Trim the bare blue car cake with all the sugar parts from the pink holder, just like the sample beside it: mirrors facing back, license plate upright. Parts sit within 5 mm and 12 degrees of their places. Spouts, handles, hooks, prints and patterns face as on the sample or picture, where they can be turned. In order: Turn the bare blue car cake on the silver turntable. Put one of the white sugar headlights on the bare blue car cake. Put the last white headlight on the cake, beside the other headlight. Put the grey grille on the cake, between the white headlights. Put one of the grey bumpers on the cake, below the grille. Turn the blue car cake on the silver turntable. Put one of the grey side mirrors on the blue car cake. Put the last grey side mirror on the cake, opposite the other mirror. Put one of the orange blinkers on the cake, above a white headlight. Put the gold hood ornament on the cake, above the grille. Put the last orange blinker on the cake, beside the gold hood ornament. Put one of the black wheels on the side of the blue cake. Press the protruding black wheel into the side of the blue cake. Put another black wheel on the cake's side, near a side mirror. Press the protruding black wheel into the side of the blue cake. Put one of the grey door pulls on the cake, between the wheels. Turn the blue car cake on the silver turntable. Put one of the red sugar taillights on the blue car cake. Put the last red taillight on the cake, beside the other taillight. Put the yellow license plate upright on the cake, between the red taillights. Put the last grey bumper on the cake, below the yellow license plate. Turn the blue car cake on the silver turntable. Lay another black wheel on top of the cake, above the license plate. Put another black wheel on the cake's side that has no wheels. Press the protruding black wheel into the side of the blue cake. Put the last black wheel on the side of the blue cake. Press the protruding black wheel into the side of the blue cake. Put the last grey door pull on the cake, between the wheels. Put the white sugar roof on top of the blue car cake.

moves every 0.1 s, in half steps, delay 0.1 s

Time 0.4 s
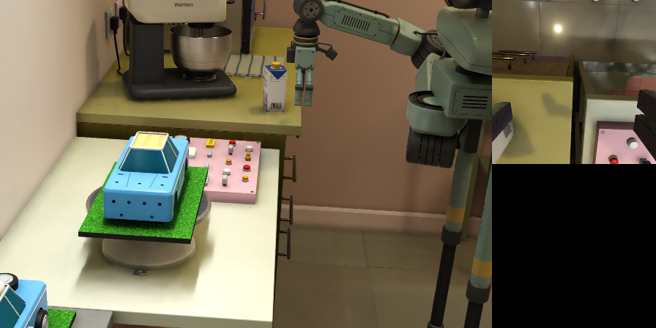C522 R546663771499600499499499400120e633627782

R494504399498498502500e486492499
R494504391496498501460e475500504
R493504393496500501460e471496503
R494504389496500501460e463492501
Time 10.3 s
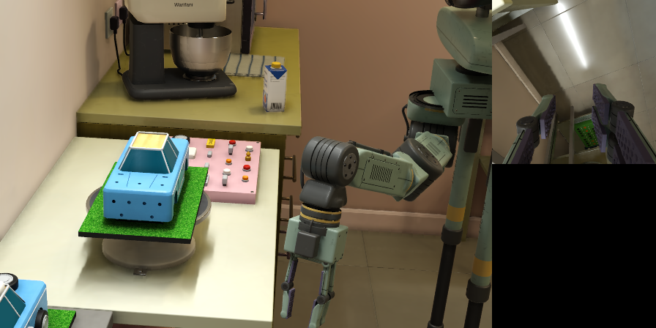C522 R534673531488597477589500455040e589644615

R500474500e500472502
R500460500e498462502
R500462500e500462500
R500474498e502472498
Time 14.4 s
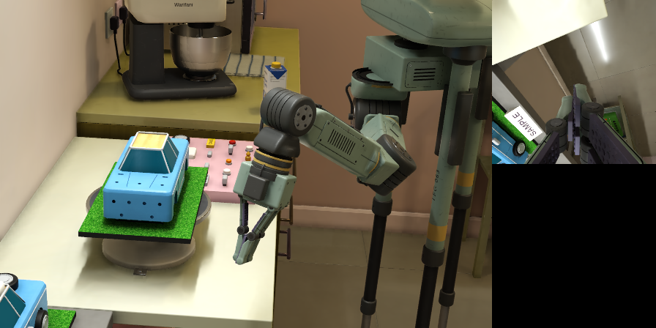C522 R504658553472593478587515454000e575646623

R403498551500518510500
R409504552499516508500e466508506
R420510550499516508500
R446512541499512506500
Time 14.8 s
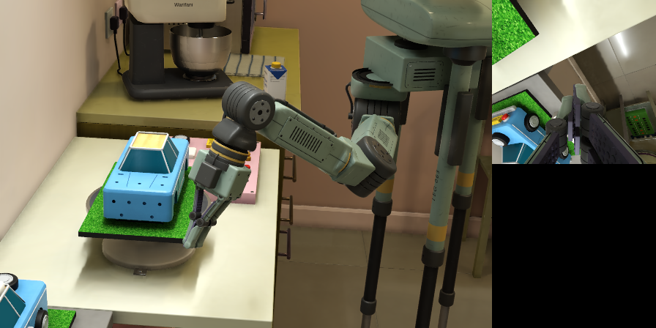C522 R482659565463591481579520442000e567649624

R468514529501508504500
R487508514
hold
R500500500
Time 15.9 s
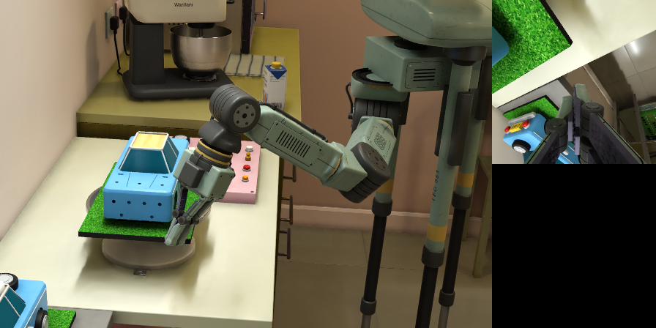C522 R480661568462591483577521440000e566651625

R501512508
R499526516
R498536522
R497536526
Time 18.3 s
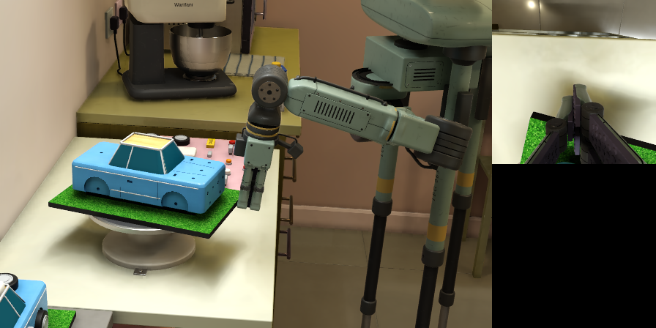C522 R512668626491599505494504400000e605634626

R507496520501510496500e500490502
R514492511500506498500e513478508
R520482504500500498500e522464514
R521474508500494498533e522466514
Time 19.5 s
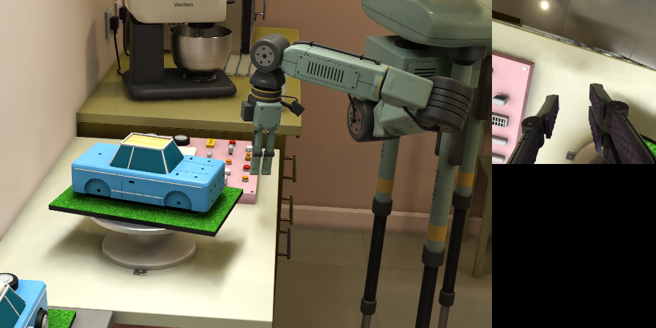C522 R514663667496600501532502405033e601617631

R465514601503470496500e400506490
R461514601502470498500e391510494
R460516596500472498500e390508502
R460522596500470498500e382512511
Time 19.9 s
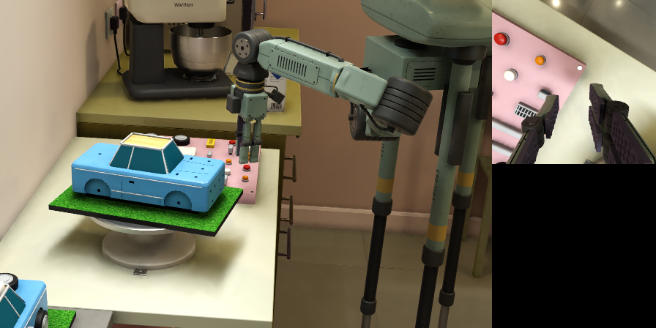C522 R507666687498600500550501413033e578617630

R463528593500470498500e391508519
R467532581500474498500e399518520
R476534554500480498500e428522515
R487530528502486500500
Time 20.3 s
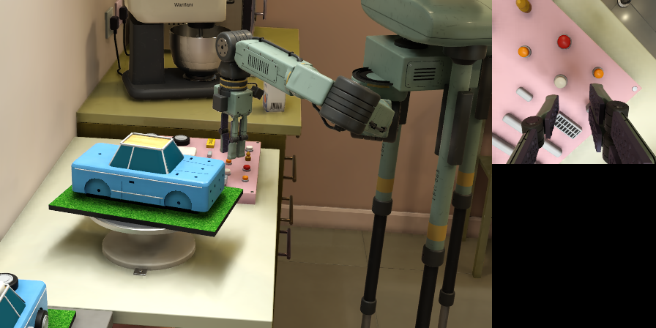C522 R499674704500600499566499425033e556620634

R496516509
hold
hold
hold
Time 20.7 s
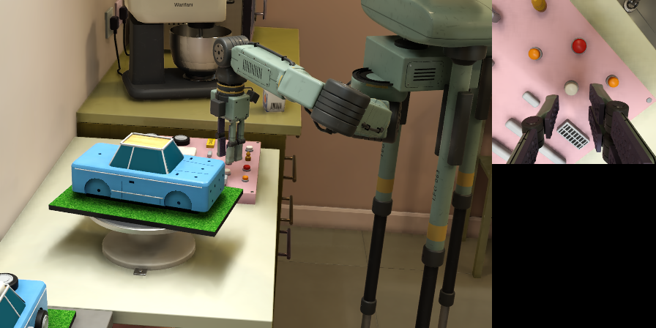C522 R499675705500600500568500426033e555621634

R500510502
R499522504
R499532506
R501536506
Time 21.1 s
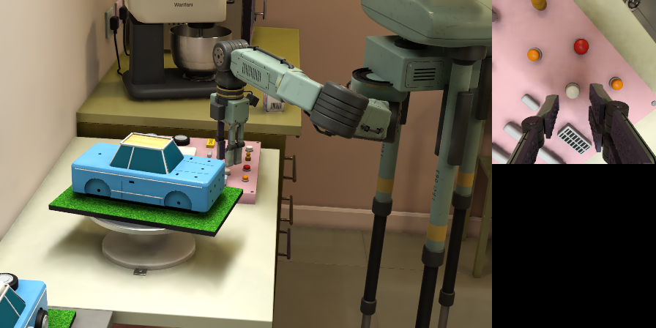C522 R499681706499600500567500426033e554623634

R502530502
R500522500
R500512500
hold
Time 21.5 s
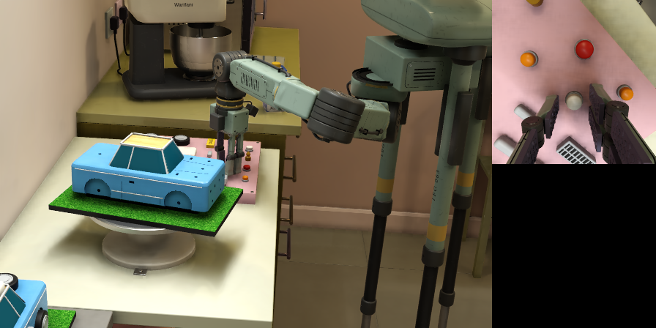C522 R499685706499600500567500426033e553625633

hold
R500498500500500498467
hold
R500500500500500500500
hold
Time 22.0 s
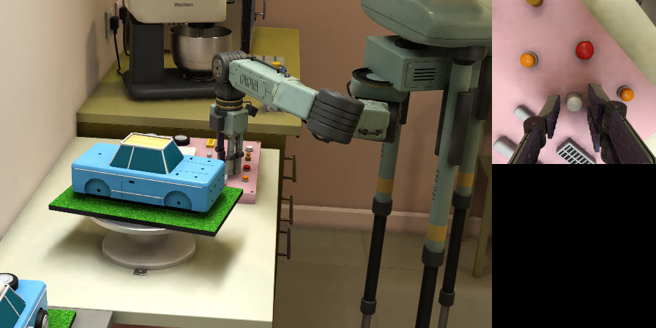C522 R499685706500600500567500426024e553625633

hold
hold
hold
hold
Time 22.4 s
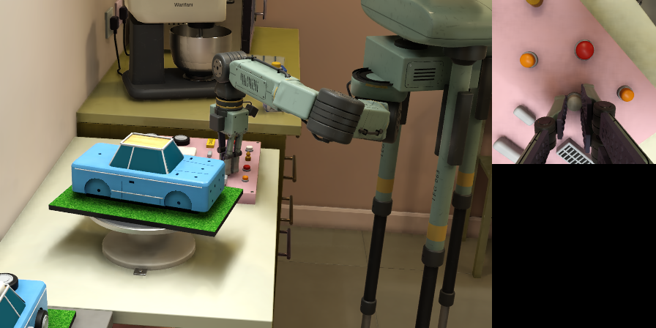C522 R499685706500600500567500426014e553625633

hold
hold
R500486500
R500470498
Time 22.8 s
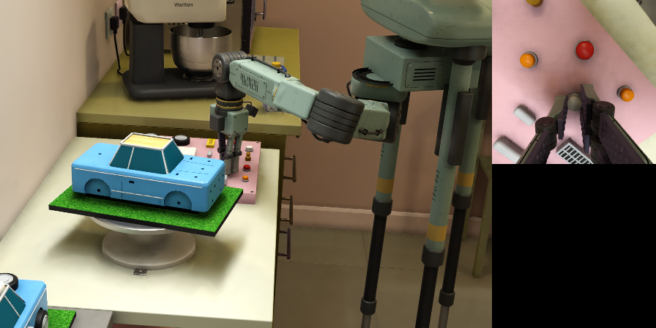C522 R499684706500600500567500426014e553625633

R499456492503498505500e523482496
R501450482508496512500
R506448458512492521500
R508454434515490527500
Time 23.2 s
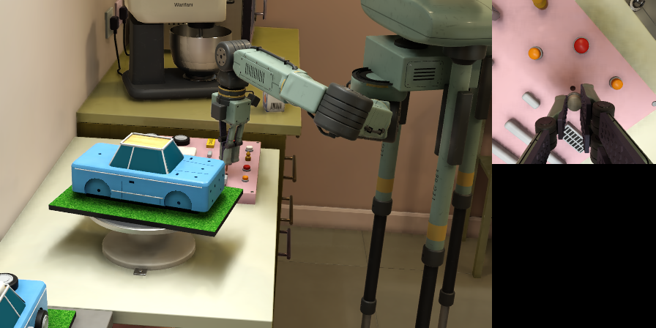C522 R500673702491599505569510429014e563624630

R511460419519490530500
R513468417519490530500
R515474417517490530500e623580482
R516476413517490530500e619582495
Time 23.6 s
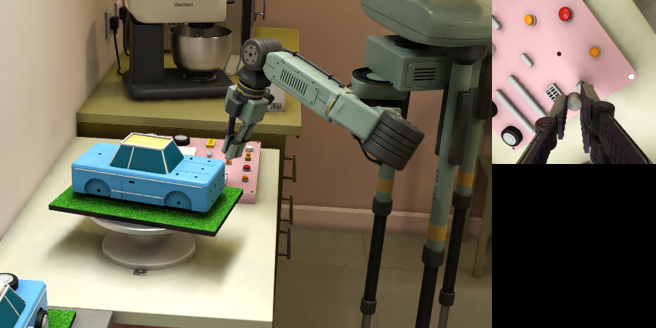C522 R503665683467593517569536437014e591640623

R516478413519490530500
R516480413519490530500
R516482411517490530500
R516484413517490530500e572592530
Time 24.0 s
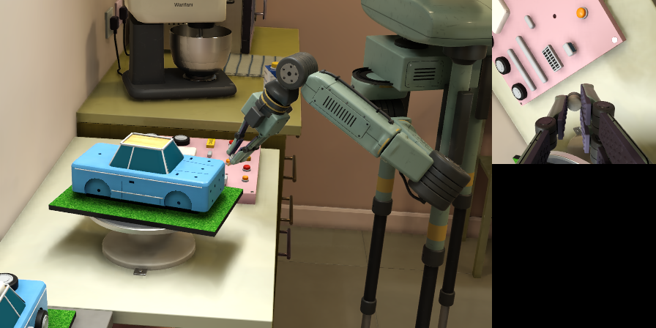C522 R506661667448582525563556447014e612662626

R516486411519488530500e559588535
R516486411519488530500e544588537
R516488413517490530500e530582538
R516490411517490530500e520574536
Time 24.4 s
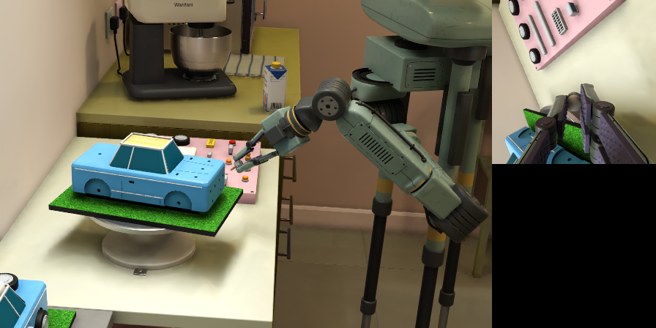C522 R510658647429563530552576461014e622681635

R515492409519490530500e510568534
R515492409519490530500e500564531
R512494411517488530500e493556527
R510496410517488530500e487550524
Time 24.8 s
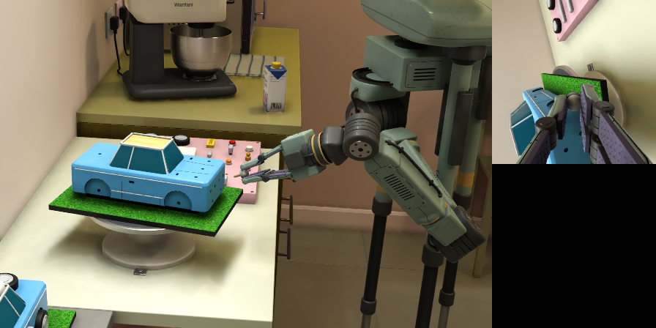C522 R514656627414541532534591476014e623695641

R505496409519490530500e480544519
R498498412519490530500e475538514
R485502418517488530500e468534508
R472504432515490527500e462530505
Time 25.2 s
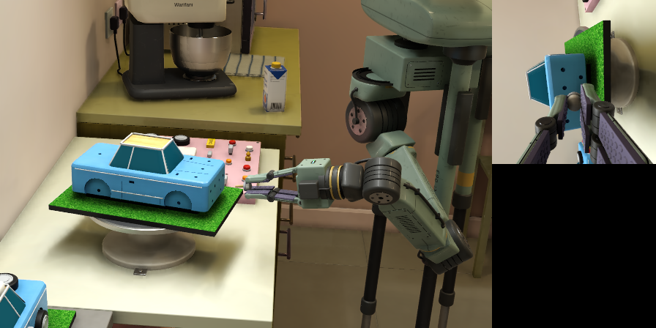C522 R515655608406516529514599491014e617703644

R465502459512492521500
R468500486508494512500
R482498501505496505500
R495500503502498502500
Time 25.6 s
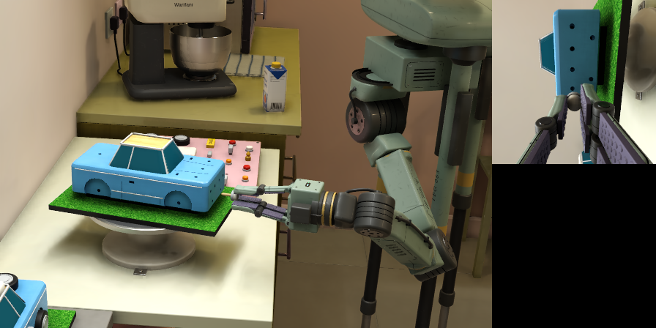C522 R508656600403500525500600500014e611707645

hold
R500500500
R498498500
R489498502
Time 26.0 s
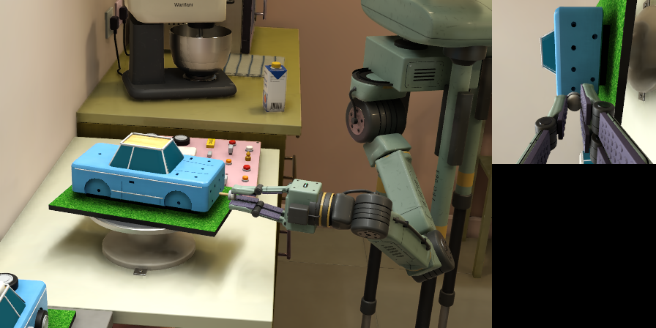C522 R508656600403500524500600500014e611707645

R481500505
R479500506
R482500507
R484502507
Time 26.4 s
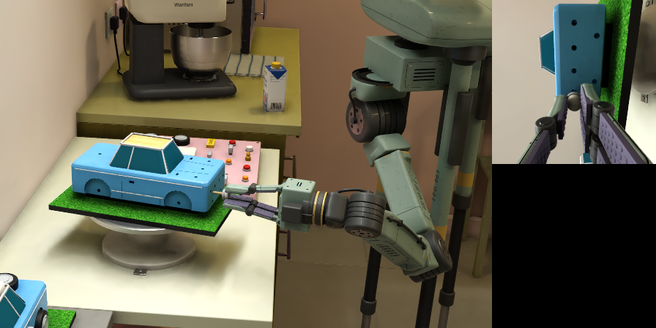C522 R504656601403500524500600500014e610707644

R484506507
R482506509
R478506510
R476506510
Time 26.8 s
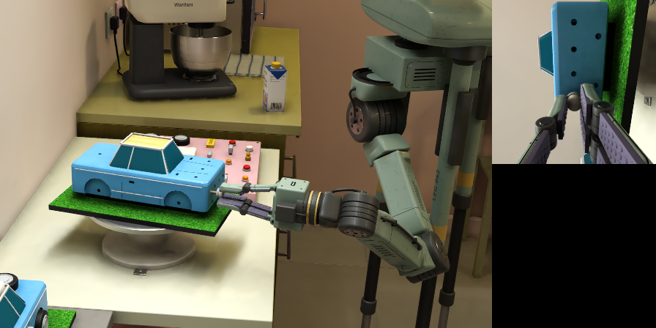C522 R501656602403499523499600500014e608708645

R478506508
R482506507
hold
hold
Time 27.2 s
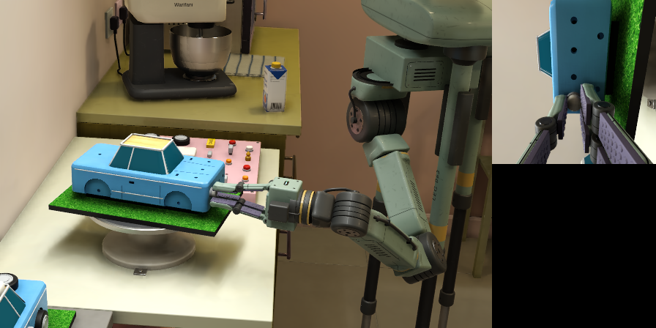C522 R499656603403499524499600500014e607708644

R495502503
R498498500500502498510
R498496500500502498508
hold
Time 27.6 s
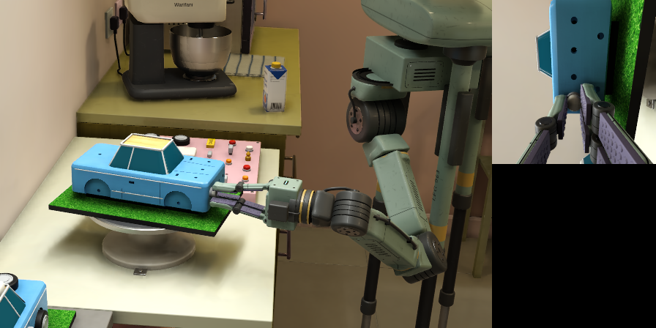C522 R499656603403500524500600500019e607707644

hold
R504500499
R517500497498500500500e514496501
R528498501498500498511
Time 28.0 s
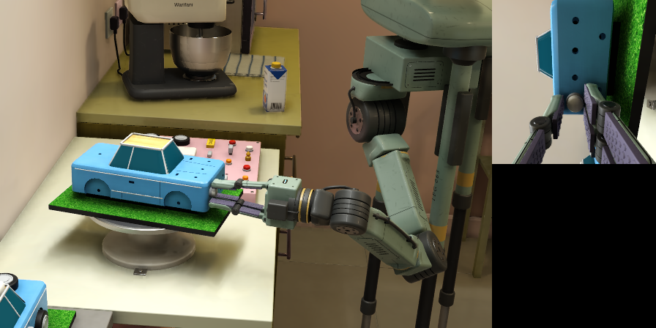C522 R499656603403500525500600500022e608707644

R537490531494502489500
R537480564491504480500
R529474587490504476500e548466495
R521474597489506473500
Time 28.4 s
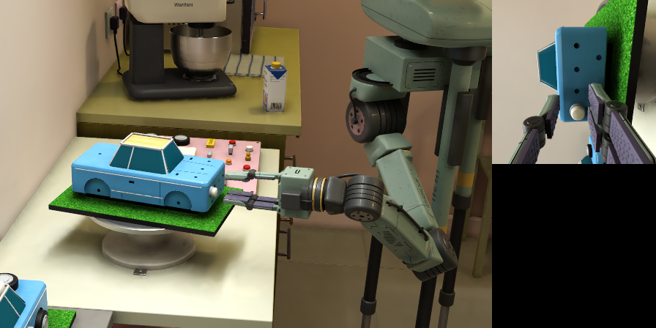C522 R507653612404511526510599496033e617703644

R514478602487506471500
R511478604487506471500e533440478
R508480601489506473500e527432474
R505482603491506474500e519428473
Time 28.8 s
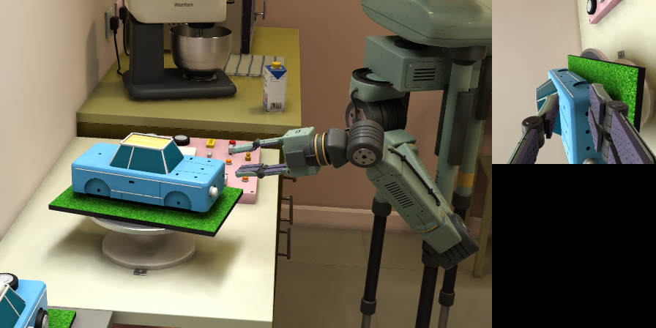C522 R510648634410534527531594486033e624690640

R503484602490506476500e509422471
R503484602488506475500e502412470
R505486605489506473500e492402468
R505490605489506473500e481392470
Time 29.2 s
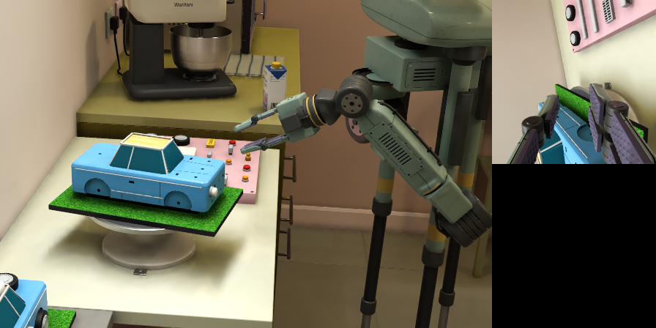C522 R511644660421556526550583476033e625670633

R503492606489506473500e475388471
R501494604491506474500e462384477
R501496604491506474500e448378484
R503500606488506475500e438376493
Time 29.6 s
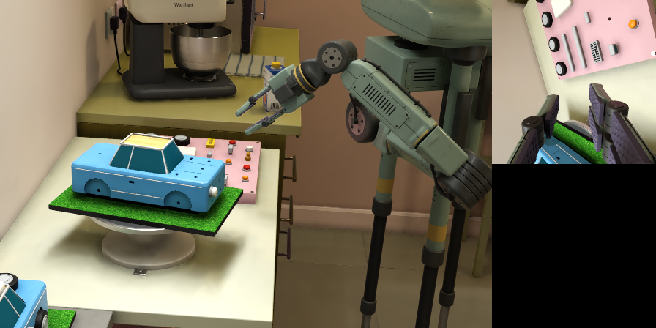C522 R511643683435573523565569467033e617644628

R503504606488506475500e428376503
R501508604491506474500e418380513
R502512602491506474500e406388523
R501518604491506474500e374412523
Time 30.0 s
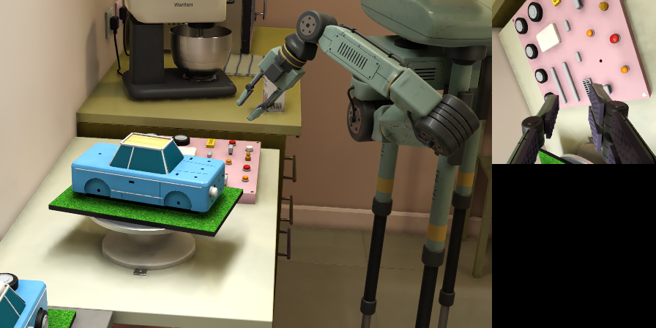C522 R511644703450584518575553460033e599616631

R502524602491506474500e345444522
R500532598491506474500e331466532
R501542596489506473500e327480547
R501550592488504475500e331498558
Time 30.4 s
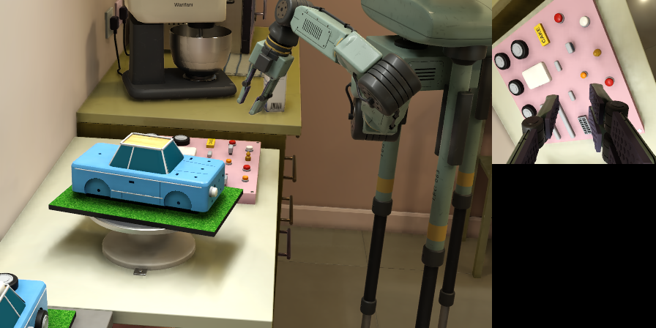C522 R511650725469594512582533453033e563606638

R503562582490504476500e340524564
R505572572491506474500e350550566
R504584556491506474500e369570561
R503590539490506476500e405562550
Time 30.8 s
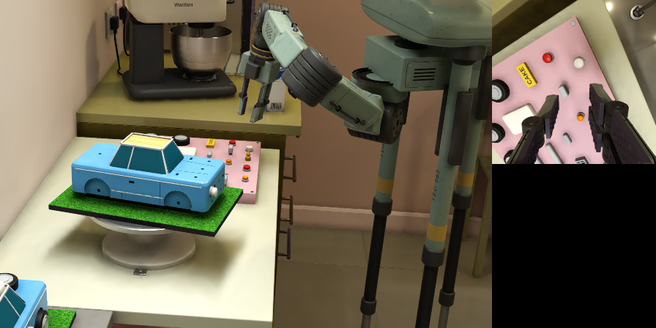C522 R512665743489599505585512449033e530616652

R504582521493504484500e448540531
R503564507496502491500
R502544500
R500532500
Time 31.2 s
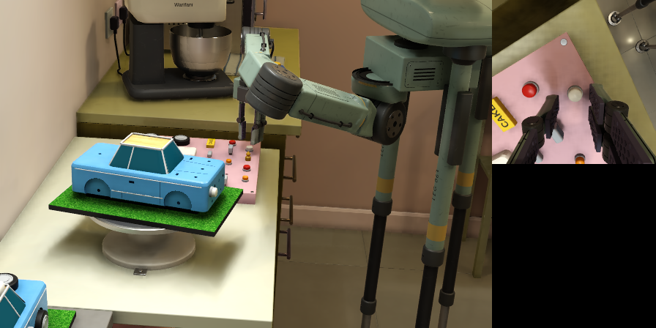C522 R512682746500600499584499446033e522623657

R500516500
hold
hold
R500498500500500500467
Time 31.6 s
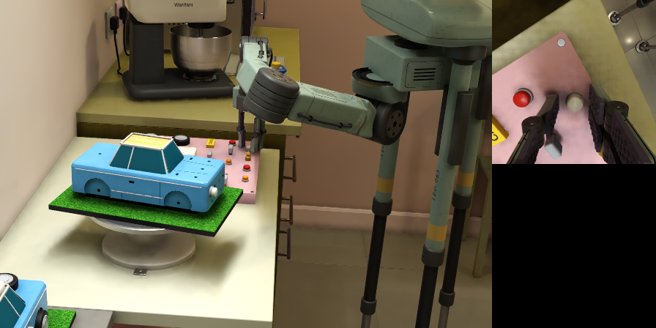C522 R512685746500600500584500446033e521624657

hold
hold
hold
hold
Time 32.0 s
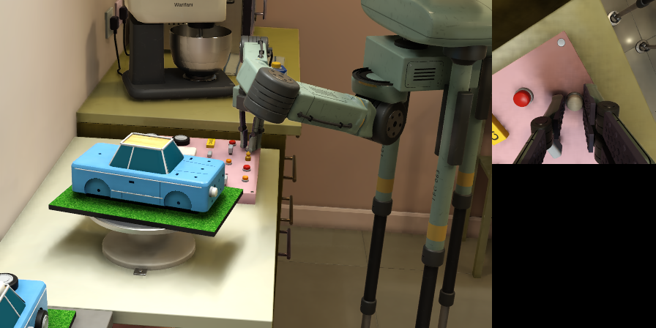C522 R512684746500600500584500446016e521624657

hold
hold
hold
R500498500
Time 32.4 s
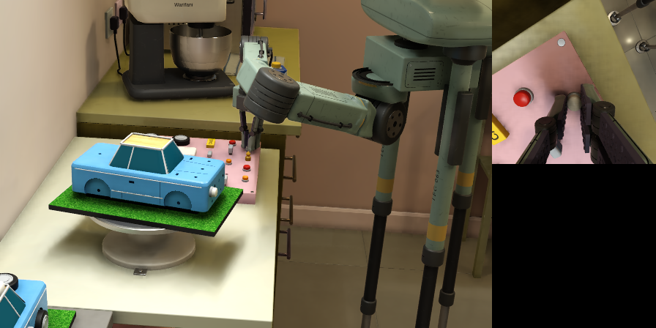C522 R512685746500600500584500446014e522624657

R500486500
R500468500502500502500
R498448498503498507500
R499432494506498511500
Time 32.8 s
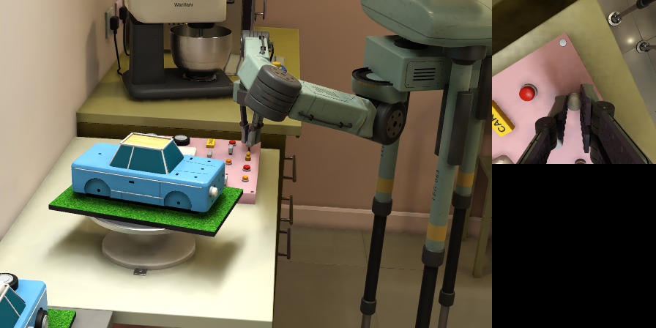C522 R512678746498600501585502447014e523621656

R500416480509496520500
R499406463511496527500
R500406445513496529500
R501414431513494529500
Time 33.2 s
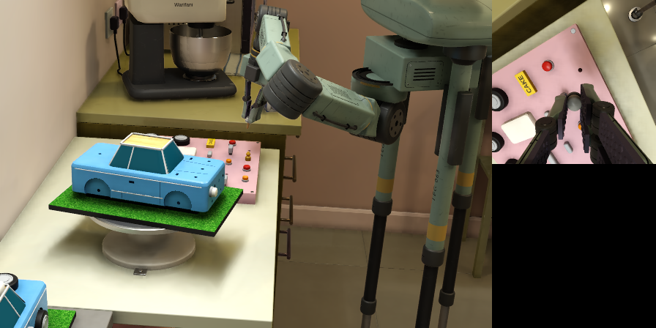C522 R512655737476597510583526451014e536618646

R500428421511494528500
R502436413511494528500
R501444407513494529500e597564435
R502450401513494529500e623562439
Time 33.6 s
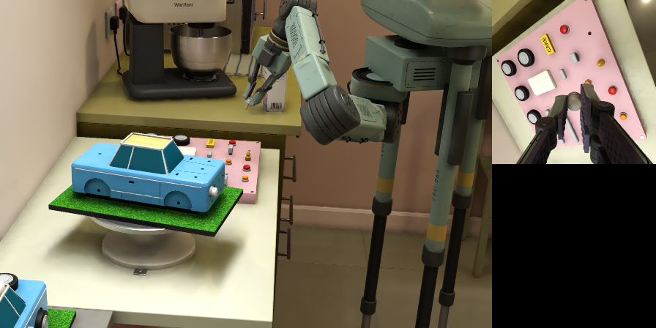C522 R513643720457589517578546457014e556629631

R502458399511496528500e617576450
R503466395511496528500e598602463
R504474391513494529500
R503480393513494529500
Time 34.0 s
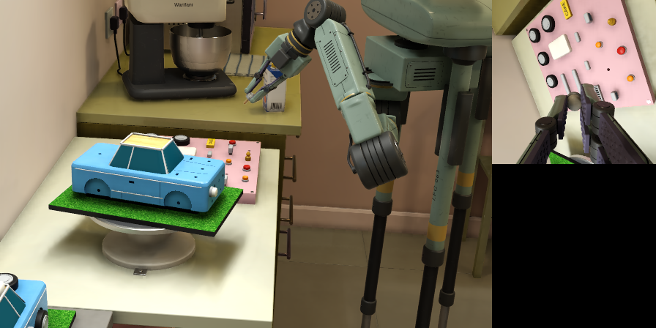C522 R514634694436573524565568466014e579651623

R503488393511494528500
R502494389513494529500
R503502387513494529500
R505508387513494531500
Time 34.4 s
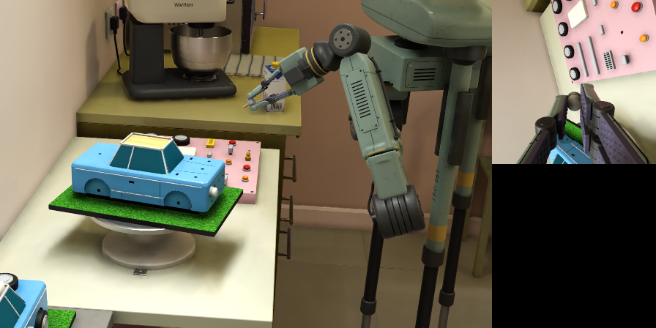C522 R515633673423557527551582474014e590679626

R504516391513492529500
R504522391513492529500
R501530394511494528500e513598559
R501538394513494529500
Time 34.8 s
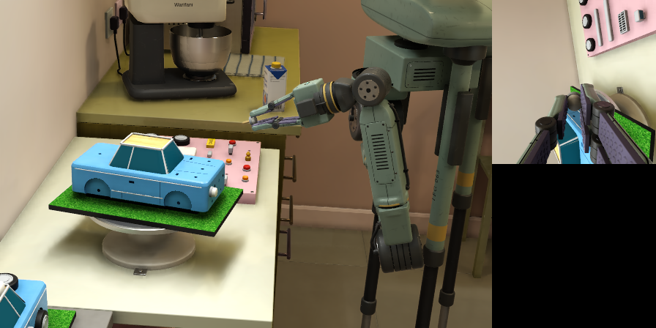C522 R517639646410533528530594486014e594703638

R498544398513494529500
R498550402513494529500
R492556413513494529500
R487560424511494527500
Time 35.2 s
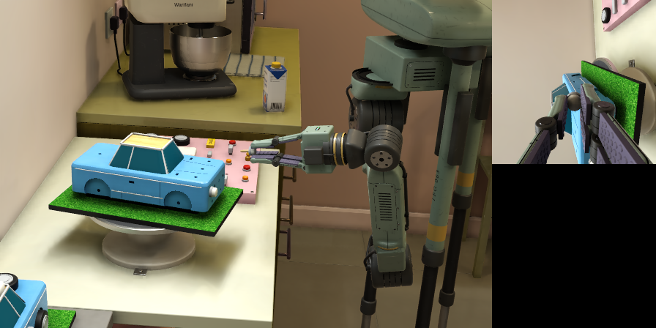C522 R516650626404509526508600496014e592720653

R481548448509496520500
R478528474506496511500
R485512491503498505500
hold
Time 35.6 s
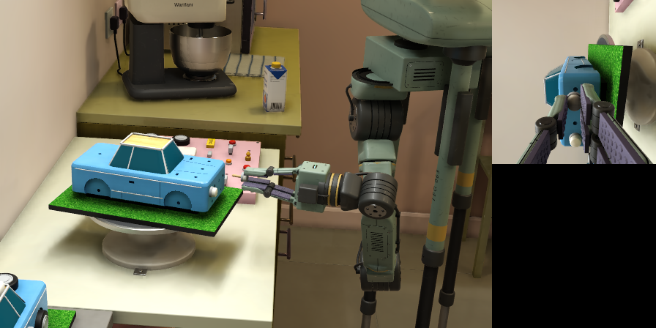C522 R513655620403500525500600500014e589726660

hold
R500500502
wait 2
R489500504
R480500507
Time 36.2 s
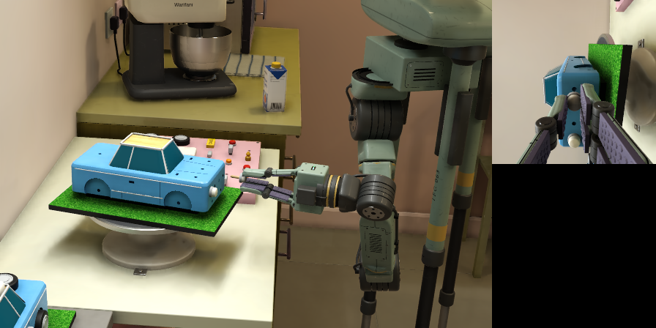C522 R512656621403500525500600500014e589726660

R479500506
R483500503
R484502501
R483506503
